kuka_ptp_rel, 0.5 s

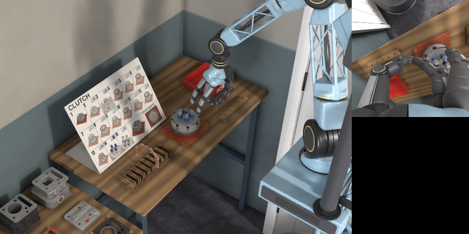R joints 42 18 40 125 -17 42 -52, 561 -57 152, 1 0 -100, 46 89 1, 7, tips 0 -16 176, 30 94 176, 0 14 177, -30 94 176. Torso joints 487. Base. Camera -359 1367 1486, 47 -60 -65, -78 -63 1

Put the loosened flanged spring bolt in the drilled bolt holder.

PTP_REL {A1 -5.18, A2 -2.73, A3 -10.45, A4 1.44, A5 5.30, A6 -1.93, A7 43.95}
GRIP(0.0)
